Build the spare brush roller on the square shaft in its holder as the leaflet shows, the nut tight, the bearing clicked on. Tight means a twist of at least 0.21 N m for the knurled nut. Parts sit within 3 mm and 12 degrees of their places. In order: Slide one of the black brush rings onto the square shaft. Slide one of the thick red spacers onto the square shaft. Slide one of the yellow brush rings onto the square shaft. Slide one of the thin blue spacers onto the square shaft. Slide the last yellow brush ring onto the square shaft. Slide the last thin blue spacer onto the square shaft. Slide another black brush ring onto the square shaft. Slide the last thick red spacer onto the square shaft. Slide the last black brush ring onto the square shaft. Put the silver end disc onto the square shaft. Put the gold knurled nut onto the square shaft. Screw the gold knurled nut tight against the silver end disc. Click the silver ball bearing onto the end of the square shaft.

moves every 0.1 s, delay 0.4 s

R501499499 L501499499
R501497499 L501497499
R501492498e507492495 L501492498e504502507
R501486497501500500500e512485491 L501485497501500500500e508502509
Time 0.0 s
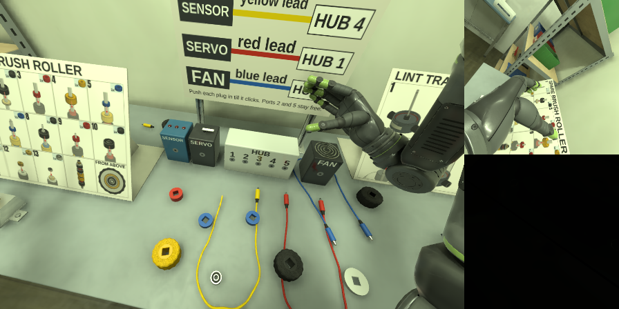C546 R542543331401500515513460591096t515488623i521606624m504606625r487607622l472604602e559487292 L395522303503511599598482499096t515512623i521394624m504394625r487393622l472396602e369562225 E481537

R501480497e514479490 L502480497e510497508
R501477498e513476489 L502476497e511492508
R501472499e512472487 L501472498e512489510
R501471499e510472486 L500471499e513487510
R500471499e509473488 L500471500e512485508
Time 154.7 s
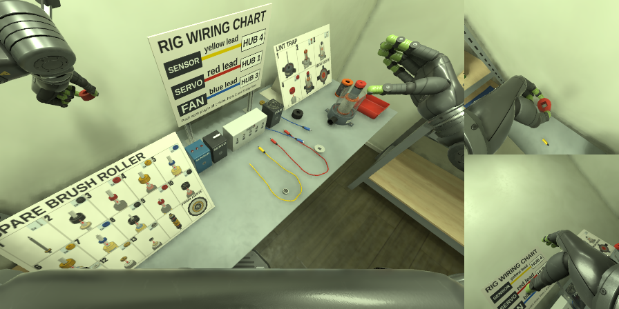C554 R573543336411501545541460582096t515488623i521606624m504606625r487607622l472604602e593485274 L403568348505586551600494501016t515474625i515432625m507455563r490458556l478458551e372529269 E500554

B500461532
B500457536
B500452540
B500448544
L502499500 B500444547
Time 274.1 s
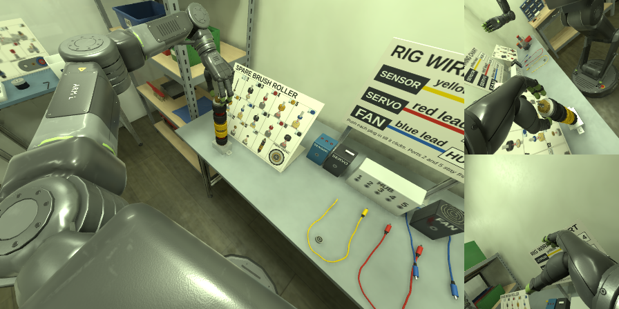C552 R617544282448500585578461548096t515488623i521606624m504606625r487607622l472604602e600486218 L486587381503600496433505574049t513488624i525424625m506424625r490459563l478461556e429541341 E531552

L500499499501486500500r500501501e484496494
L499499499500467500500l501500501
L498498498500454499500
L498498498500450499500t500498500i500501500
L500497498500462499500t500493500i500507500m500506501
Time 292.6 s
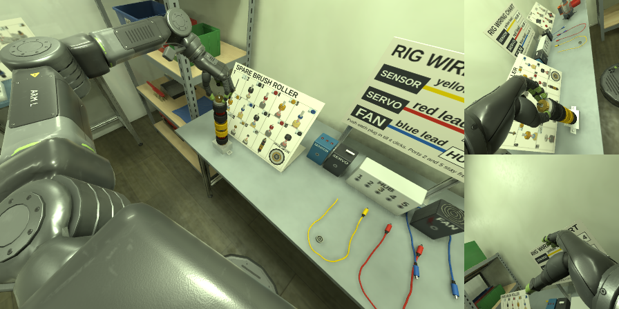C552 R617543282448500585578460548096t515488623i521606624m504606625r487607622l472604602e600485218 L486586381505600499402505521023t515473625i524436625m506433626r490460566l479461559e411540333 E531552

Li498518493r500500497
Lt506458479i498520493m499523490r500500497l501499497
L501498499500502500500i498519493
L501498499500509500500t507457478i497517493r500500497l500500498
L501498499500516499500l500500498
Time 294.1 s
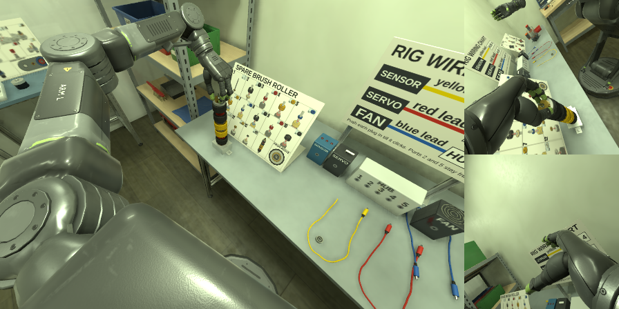C552 R617544282448500585578461548096t515488623i521606624m504606625r487607622l472604602e600486218 L486587381502600497426504567019t525471624i523437624m505437624r490459557l478459551e426540340 E531552

L499498497500499499500t493474490i499510497m501508496r500501502l500500501
L499498498500496499500t489498499i500495500m502494500r500501503l501501503
L500498499500495499500t487513501i500487501m501486501r500501508l500502505
L500498499500496500500t485516501i500487501m501486501r500501505
L500499499500498500500t489516501m501490501
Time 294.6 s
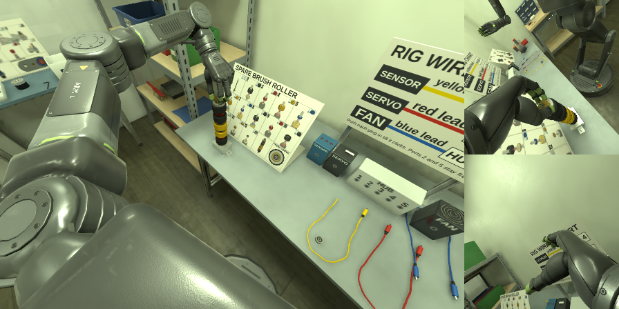C552 R617544281448500585578460548096t515488623i521606624m504606625r487607622l472604602e600486218 L486587381503600497436504577017t529469623i524437625m504437624r490459557l478459552e430540341 E531552

Lt497506500i500497500m501497500r500500502l500500502
Lr500500502
Lt502498500r500500502l501500502
Lm500501500r500500502l501500502
hold
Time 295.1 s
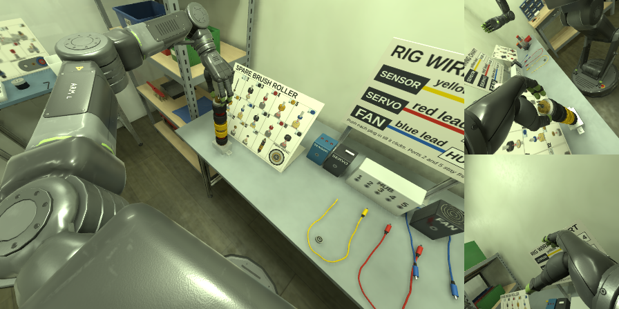C552 R617544282448500585578461548096t515488623i521606624m504606625r487607622l472604602e600486218 L486587381503600497433504574047t513485624i524423626m506422625r490460563l478461556e428540341 E531552

L500499500
hold
hold
L500499499
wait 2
L500499499500487500500
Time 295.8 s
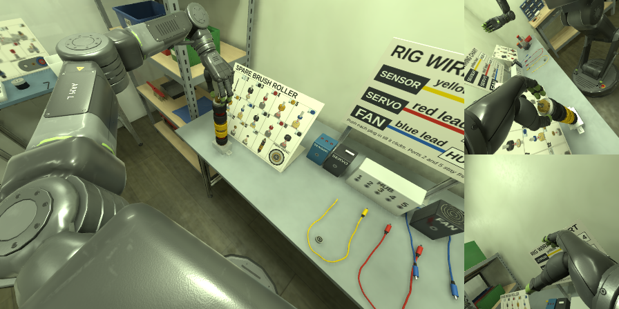C552 R617544282448500585578461548096t515488623i521606624m504606625r487607622l472604602e600486218 L486587381503600497433505574044t515483624i524424626m506424625r490460566l479461559e429541341 E531552

L500499499500468500500e466497487
L498499498500455500500
L498498497500450500500i500501500
L499498498500461499500t500494500i500507500m500506500
L501497499500480498500t500488500i500512500m500512500
Lt500488500i500513500m500512500
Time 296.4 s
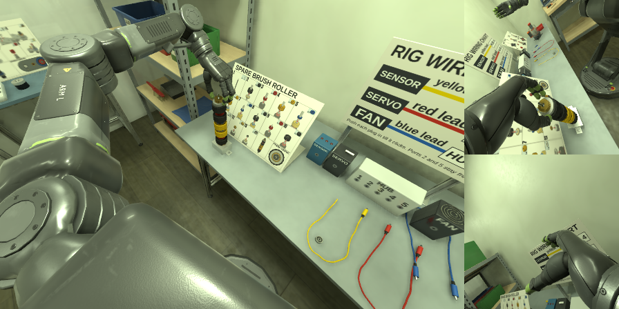C552 R617544281448500585578461548096t515488623i521606624m504606625r487607622l472604602e600486218 L486587381503600498411504545044t515483624i524424626m506424625r490460566l479461559e418540336 E531552

Lt500489500m500499500
Lt500501500i500506500
Lt501490497i499505498m500507497r500500499
Lt503475490i498514494m500517494r500500497l500500498
Lt505462482i497518492m499523491
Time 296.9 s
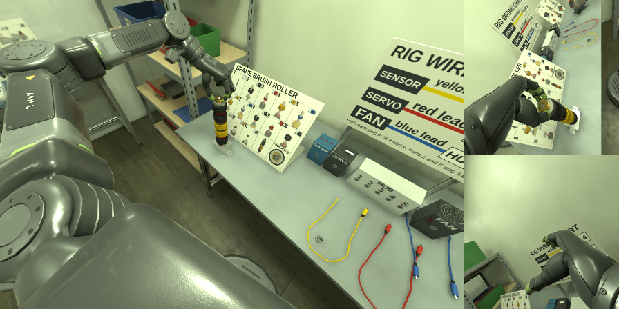C552 R617544282448500585578460548096t515488623i521606624m504606625r487607622l472604602e600486218 L487586382505600499401505511024t515473625i524436626m506433626r490460566l479461559e409541331 E531552

Lt504468487i498514495m499515495r500500497l501500497
Lt505468487m499516495r500500497
L501499499500505500500m500516494l501499498
L500499499500512500500r500500497l500500498
L500499499500516500500
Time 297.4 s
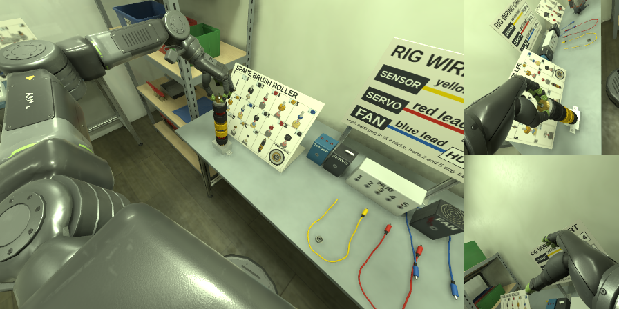C552 R617543282448500585578460548096t515488623i521606624m504606625r487607622l472604602e600486218 L487587382505600499401505511020t514472624i524439625m506434625r490460563l479461557e409541331 E531552

L500500499500517500500r500500497l500500498e515496508
L501500499500518500500t503464484i496516494m499518493l500499498
L500500499500519500500t503460481i496518493m499519492r500499497l500499498
L500500499500514499500t502456477i496520491m499520490l500499498
L500500499500507499500t500456477i497521491m500519491
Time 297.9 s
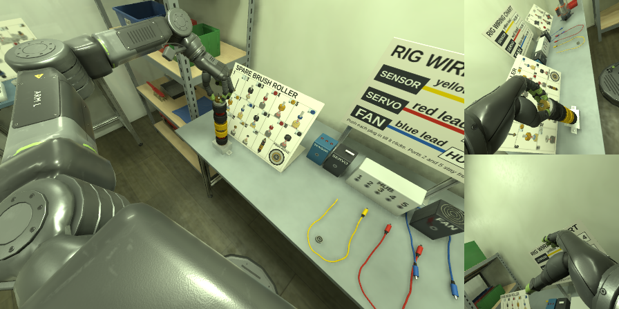C552 R617543282448500585578460548096t515488623i521606624m504606625r487607622l472604602e600486218 L486586381504600498405505530020t518472624i525439625m506435625r490460560l479460554e413540334 E531552

L500500499t498456477r500499499l500499499
hold
hold
L500500499500506499500t497457477r499498499
L500500499500513499500
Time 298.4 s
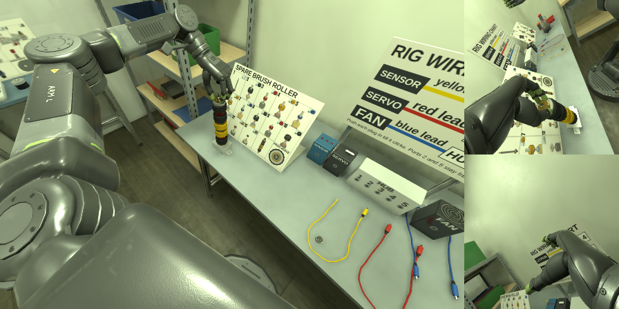C552 R617543282448500585578460548096t515488623i521606624m504606625r487607622l472604602e600485218 L486586382504600498412504547019t521472624i525439625m505437625r490459557l478459551e419540337 E531552

L500500499500518500500t495457477i495520491
L500500499500520500500
L500500499500520499500
L500500499500520499500t490457477i498522491
L500499500500516499500t496458478m501519490
hold
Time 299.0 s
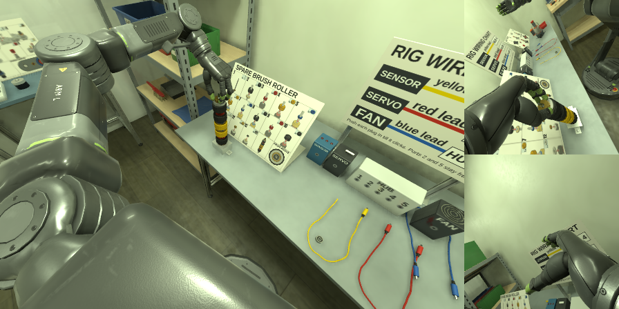C552 R617543282448500585578460548096t515488623i521606624m504606625r487607622l472604602e600485218 L486586381503600497421504561019t524471624i523438625m504437624r490457556l478458551e425540339 E531552

hold
hold
Lt495460480
L499499499500499499500t495464484i500518493m500515493r500500501l500500501
L499499499500497499500t492483495i501504498m500502498r500503503l501502503
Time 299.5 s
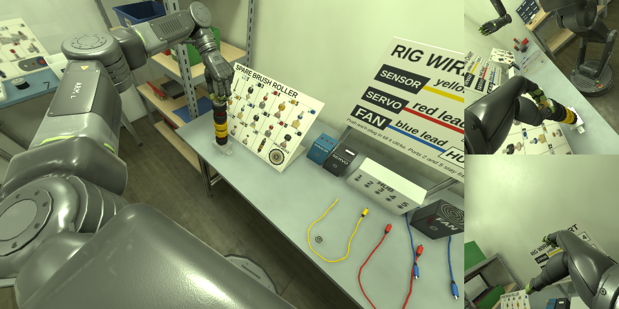C552 R617543282448500585578461548096t515488623i521606624m504606625r487607622l472604602e600485218 L486586382502600497437504578017t529470624i521438625m505438624r490457556l478458551e431540342 E531552

L499499499500496500500t488505500i502490500m501489500r501503506l501502507
L500499499500496500500t487513501i501486500m501485501r500501505l500502504e496496498
Lt488516501i501486500m501486501r500500504l500501502
L500499498500499499500t492512500i500492500m500492501r500500502l500500502
Lt497503500i500498500m500498500r500500502
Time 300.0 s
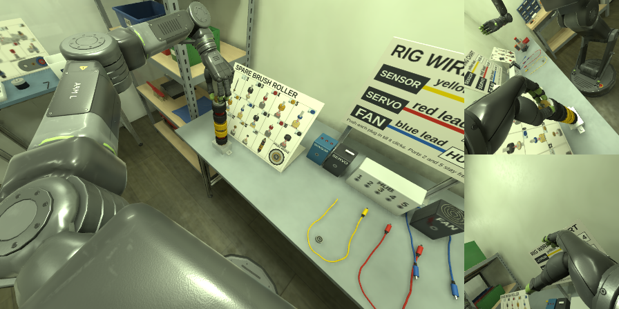C552 R617543282448500585578461548096t515488623i521606624m504606625r487607622l472604602e600485218 L486586382502600497434504575019t528470623i523435625m506435624r490459559l479460554e430540341 E531552

Lm500501500r500500502
L499499499500497500500t501498500r500500502l501500502
L499499499500480500500t501499500r500500502
L499499499500462500500
L498498498500451500500r500500501
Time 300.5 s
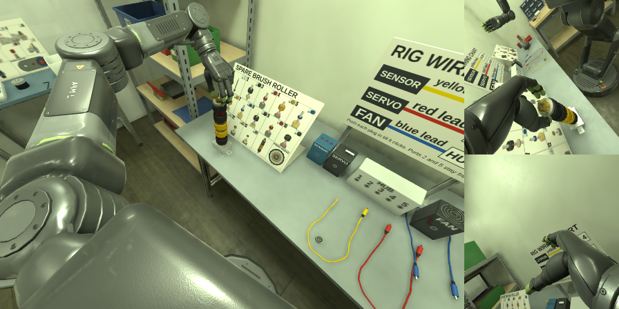C552 R617544282448500585578461548096t515488623i521606624m504606625r487607622l472604602e600486218 L487587381503600497432505574046t514484624i524423625m506422625r490459564l478460558e429540341 E531552

L499497498500453499500t500498500i500502500m500503500e456499477
L500497498500468499500t500492500i500508500m500508500
Lt500488500i500511500m500512500
Lt500489500i500511500m500512500
Lt500490500i500510500m500510500
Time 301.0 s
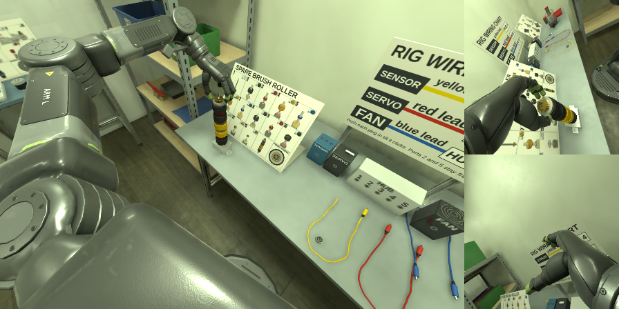C552 R617544282448500585578460548096t515488623i521606624m504606625r487607622l472604602e600486218 L486587382504600499403504522044t515483624i524424625m506424625r490460566l479461560e412541333 E531552

Lt501491497i499502499m500504498r500500499l500500499
Lt503474490i498508496m499511494r500500497l500500497
Lt505459480i497515493m499518490
Lt505460480i497518493m499520490r500500497
Lt505459479i497521492m499524489r500500497l501499498
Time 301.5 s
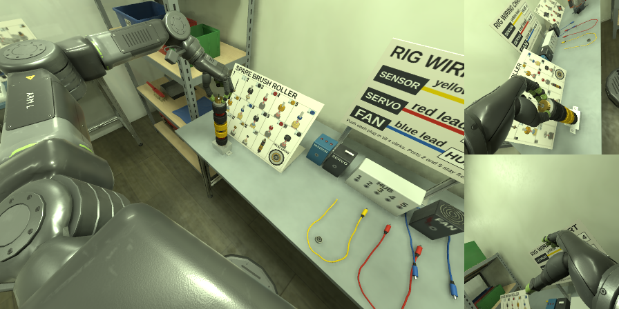C552 R617544282448500585578461548096t515488623i521606624m504606625r487607622l472604602e600486218 L487587382505600499401505511024t515474625i524436625m507434626r490460566l479461560e409541331 E531552

L501499499500501500500l501499498
L501499499500507500500i497520493r500500497l501499498
L500499499500514499500r500500497l500500498
L500499499500518499500
L500499499500519499500t504458478r500499497l500500498
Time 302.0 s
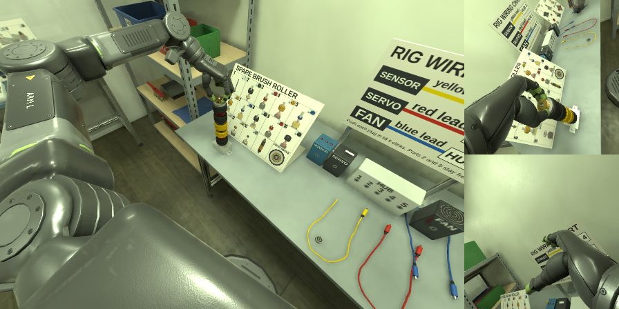C552 R617544282448500585578460548096t515488623i521606624m504606625r487607622l472604602e600486218 L486587382504600499401504512021t515471624i524437624m507434625r490460561l479460556e409541331 E531552

L501499499500519500500
L501499500500519500500e519496508
L501499499500519499500t500458478i498517493r499499499l500499499
L500499499500519499500
L500499499500519499500t495458478m498520490r499499499l500499499
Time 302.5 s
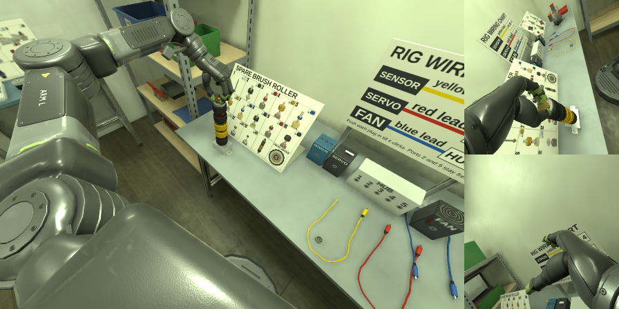C552 R617544282448500585578460548096t515488623i521606624m504606625r487607622l472604602e600486218 L486587381504600498408504539020t520472624i523438624m508435625r490459557l479460553e416541336 E531552

L500499499500519499500
L500499498500519499500
L500499498500518499500t496459479i496518493r500499500
L499499499500512500500
Lt495460481
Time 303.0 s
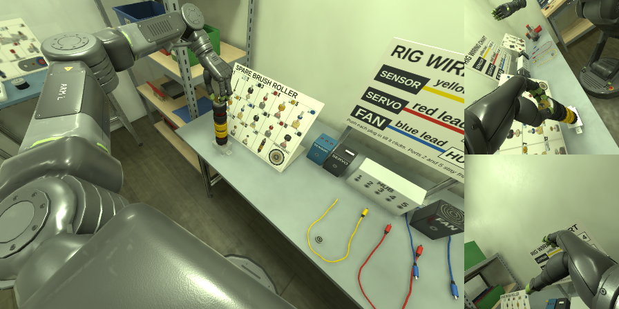C552 R617544282448500585578461548096t515488623i521606624m504606625r487607622l472604602e600486218 L486587382503600497425504566018t526471624i524438624m507437625r490458556l478458551e426540340 E531552

L499499498500500499500t493470488i499511496m499510494r500501502l501501501
L499499498500497499500t490493498i501497500m499496499r500501504l500500503
L499499499499496500500t489511501i501487501m500487501r500502508l501502504
L500499499499496500500t488515502i501486501m501485502l501502507
L500499499500497500500t487517501i500488501m501488501l501502505
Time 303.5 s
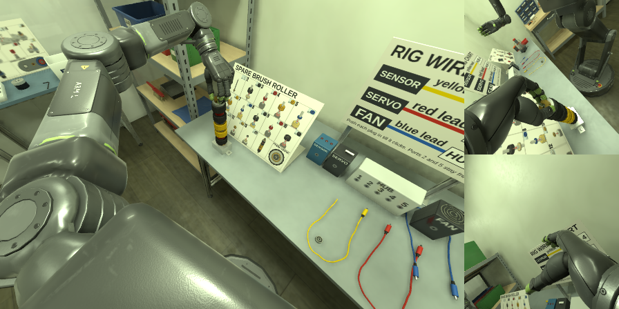C552 R617544282448500585578461548096t515488623i521606624m504606625r487607622l472604602e600486218 L486587381503600497436504577017t530470623i523438624m506438624r490458557l478459552e430540341 E531552

Lt493507500i500496500m500495500r500500502l500501504
Lt497501500m499500500r500500502
Lt500498500m500502500
L500498499
L500491499
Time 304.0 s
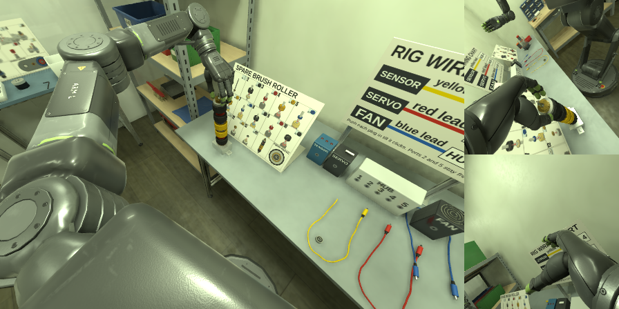C552 R617544282448500585578461548096t515488623i521606624m504606625r487607622l472604602e600486218 L486587382503600497432504574048t515485624i524423626m507422625r490460565l479461559e429540341 E531552

L500484498
L500479498
L500478498e502489499
L500477499e503489499
L499479499e503490499
L500486499
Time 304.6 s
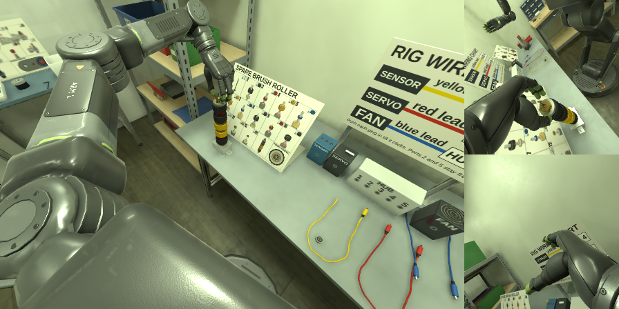C552 R617544282448500585578461548096t515488623i521606624m504606625r487607622l472604602e600486218 L486583381503600497432504574044t515483624i524423625m507424625r490460566l479461560e429539341 E531552

hold
hold
hold
hold
Lt500503500i499496501m499504498
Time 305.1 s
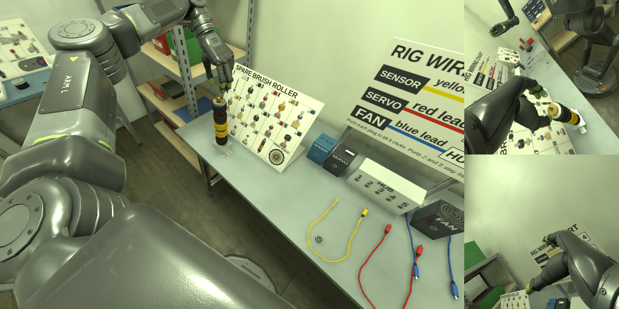C552 R617543282448500585578461548096t515488623i521606624m504606625r487607622l472604602e600485218 L486574382503600497432504574044t515483624i524423625m507424625r490460566l479461560e430535341 E531552

Lt500512501i497486502m498520487
Lt500522500i495477500m499528471
Lt500525498i494476497m500527458
Lt500519498i494485497m502513464
Li496493498m501505482
Lt501504499m500502493
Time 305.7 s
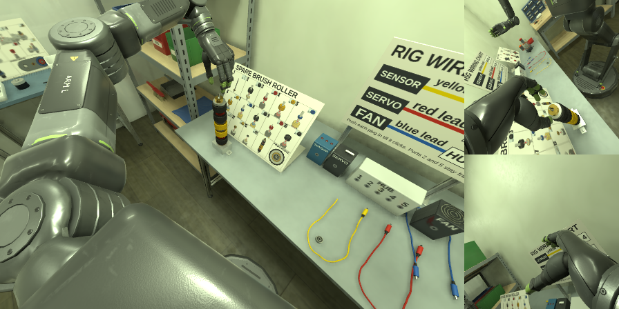C552 R617543282448500585578461548096t515488623i521606624m504606625r487607622l472604602e600485218 L486574382503600497432504574052t514493625i521410627m504443612r490460566l479461560e430535340 E531552

Lm500500496
L501499497t500496502i500502501
L507499487500496500500t500493502m500499498
L514500476500492500500t500484503i500510503m500500498r500500498l500499498
L521506466501489499500t500495501i500503501m500501500r500501500l500499500
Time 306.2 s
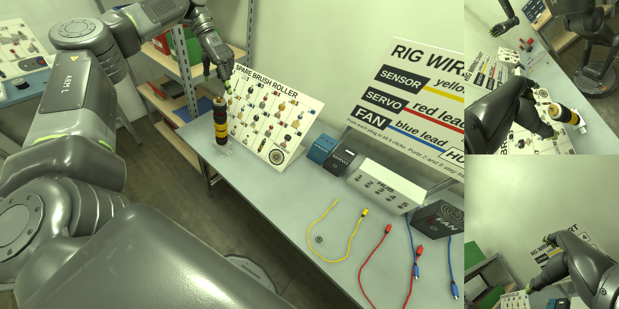C552 R617543282448500585578461548096t515488623i521606624m504606625r487607622l472604602e600485218 L486574382503600497432504574071t515512623i515394624m506457576r490460566l479461560e430535340 E531552

L525513460501487499500t500497500i500506501
L528519457500485500500t500500499i500501500m500500501r500500501l501500501e476504490
L528523456500485500500i500504499e480503491
L528525456500485500500t500497500i500504499e485503493
L528528456500484500500t500496500i500505499e489504495
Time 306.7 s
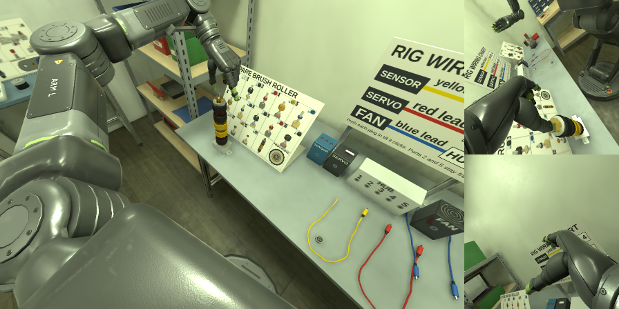C552 R617543282448500585578460548096t515488623i521606624m504606625r487607622l472604602e600485218 L495577370503600498423504563058t515502625i515401626m506457574r490460566l478461559e421536337 E531552

L526529458500484500500t500496499i500502498
L524530459500485499500i500503497
L521531462499485499500t500496496i500504494
L519531466499486500500t500495493i500505492
L516529471499488500500t500496493i500504492e511496505
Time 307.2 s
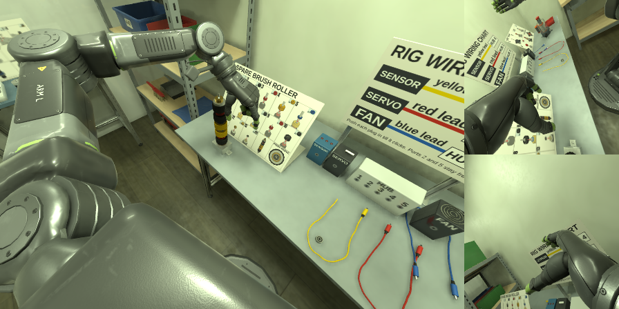C552 R617544282448500585578460548096t515488623i521606624m504606625r487607622l472604602e600486218 L509591348502600499409502540049t515497625i515410626m506457575r490460566l479461560e415538335 E531552

L514527474499489500500t500497494i500504493e514496506
L512523478499490500500t500493494i500504498
L511521480498491500500t500488497i501510499m500500497r500500498l500500498
L510519482498492500500t500499497i500501497m500500499r500499500l500501500
L510518484499492500500t500499494i500501493m500500501r500500501
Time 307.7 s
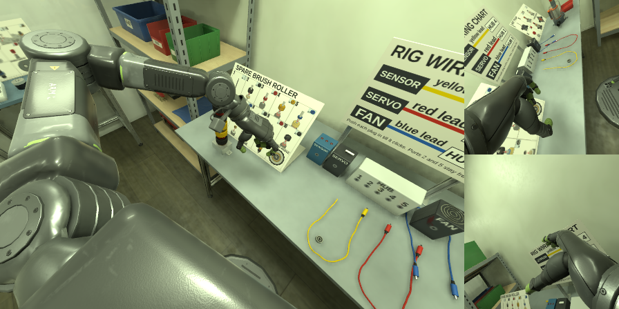C552 R617543282448500585578461548096t515488623i521606624m504606625r487607622l472604602e600485218 L518606332502600498402502518039t516491617i515417615m506456575r490460566l479461560e419537337 E531552

L510517484499492500500i500499494m500500502r500500501l500500501
L512517484499492500500t500499495i500502497m500500501
L514517483498491500500t501497497i501503499
L515518482498491500500t501495499i501504499m500500499r500500499l500500499
L518520478498489500500t500498500i500502500m500500499r499500500l501500500
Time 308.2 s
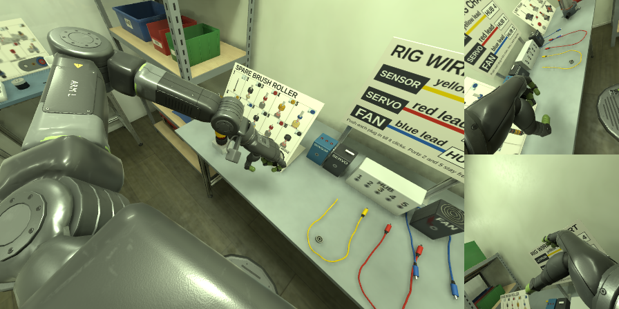C552 R617543282448500585578461548096t515488623i521606624m504606625r487607622l472604602e600485218 L524616323502600496400502504030t516484609i516422608m506457574r490460566l479461560e427539340 E531552

L523521476497487500500t500497500i500502500r499500500
L529523472496485499500t501493498i501507498m500500498r500500498l500500499
L533524469496484499500t500499500i500502500m500500501r501500500l500500501e544542500
L536524467496482498500t500499500i500503500m500500501l501500500e549545494
L538523467495481498500t500493498i501507498m500500499r500500499l500500498e550545489
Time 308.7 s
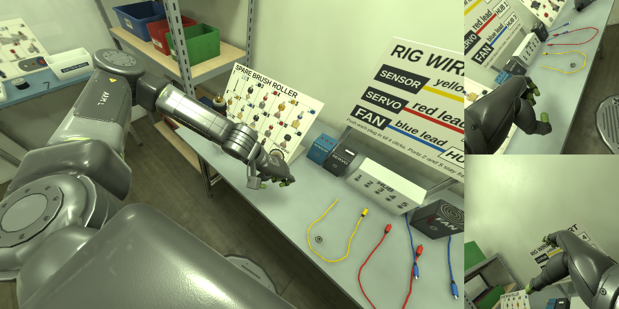C552 R617543282448500585578461548096t515488623i521606624m504606625r487607622l472604602e600485218 L533626313502600492401501486024t516481607i516426608m506456574r489460566l479461560e439553344 E531552

L539523466494481498500t500501500i500500501m500500501r500500501l501500500
L539522467495481498500t500501500i499497501l500500501
L536520469496482497500m500500501l500500501
L533520472496483497500e537535472
L526519478496486497500i500499500e528527475
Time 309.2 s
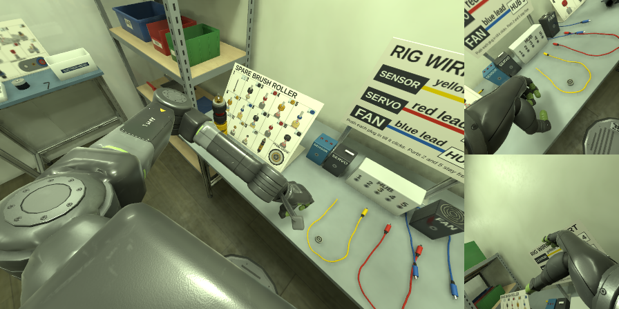C552 R617544282448500585578461548096t515488623i521606624m504606625r487607622l472604602e599486218 L552639297508598484410500456013t516474605i518434606m506457573r490460565l479461558e463576340 E531552

L517515486497490497500
L508509493
L502503497500498499500
hold
hold
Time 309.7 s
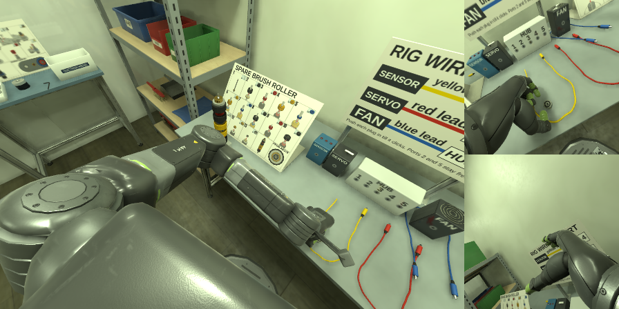C552 R617544282448500585578461548096t515488623i521606624m504606625r487607622l472604602e599486219 L567649284517597480425500434020t516477606i517428608m506457574r490460566l479461559e479592328 E531552

hold
hold
L499499501
L498499502
hold
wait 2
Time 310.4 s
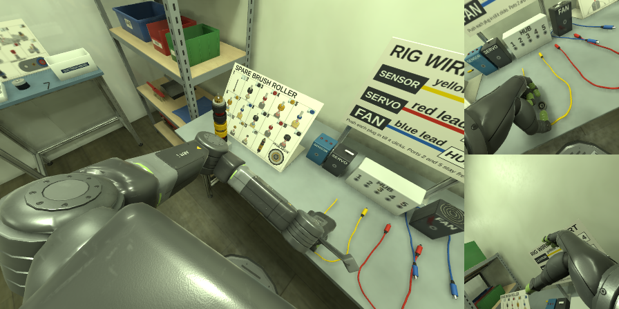C552 R617544282448500585578461548096t515488623i521606624m504606625r487607622l472604602e599486219 L568650284518597481426500433020t516477606i517428608m506457574r490460566l479461559e480594327 E531552

L499503500
L499507500
L499508500
L499506500
hold
hold
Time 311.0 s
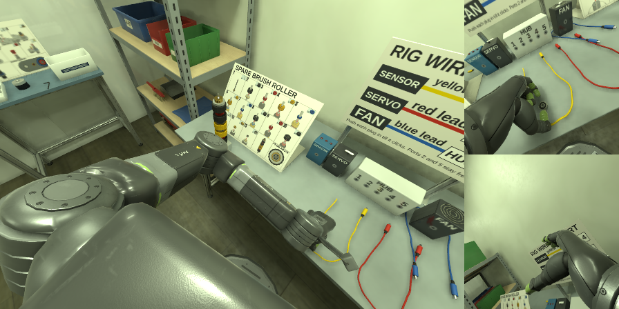C552 R617544282448500585578461548096t515488623i521606624m504606625r487607622l472604602e599486219 L568651284518597481426500433020t516477606i517428608m506457574r490460566l479461559e480594326 E531552

hold
Lt501495500i501506500
Lt501489500i501511500
Lt501494501i500502500
Lt500498500i500501499m500500499r500500498l500500499
Lt500502500i500504500m500500501r499500500l501500500
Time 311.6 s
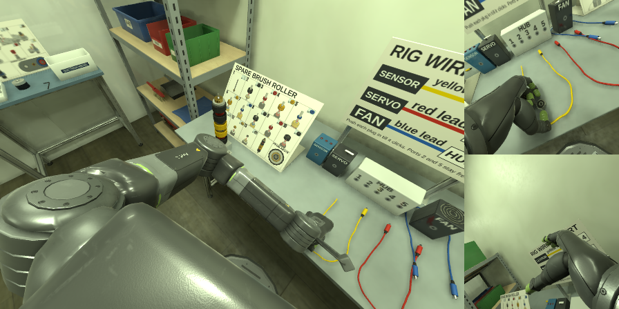C552 R617544282448500585578461548096t515488623i521606624m504606625r487607622l472604602e599486219 L568653284518597481426500433020t516477606i517428608m506457574r490460566l479461559e479595326 E531552

Lt500498500i500505500
Lt500498500i500505500m500500501r500500501l500500501
Lt500496500i500501500
Lt500500499i500502499
Lt501498498i501505498m500500498r500500498l501500498
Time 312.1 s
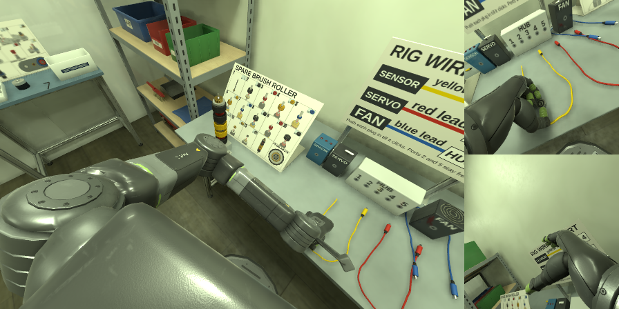C552 R617544282448500585578461548096t515488623i521606624m504606625r487607622l472604602e599486219 L568653284518597481426500433010t517471606i518436608m506457574r490460566l479461559e479595326 E531552

Lt501496497i501507496m500500497r500500497
Li501506497m500500497l501500497
L499497500t500494498i501507498m500500497r500500497l501500497
L499493500m500500497r500500497
L499488500i501507497m500500497r500500497l500500498
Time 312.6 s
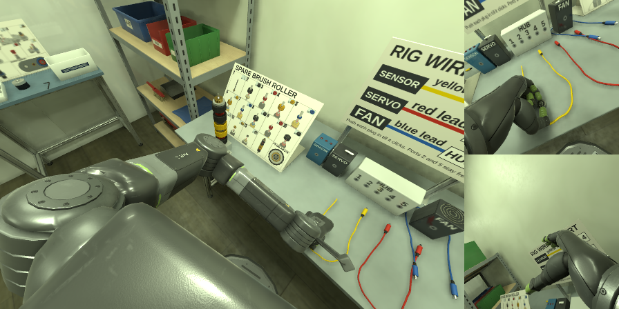C552 R617544282448500585578461548096t515488623i521606624m504606625r487607622l472604602e599486219 L568653284518597481426500433007t517470606i518438608m506457573r490460565l479461559e479595326 E531552

L499484500t500494497m500500497r500500497l500500498e504491505
L499480500
L499476500m500500497r500499497l500499498
L499475499
L499477500m500500497l500499498
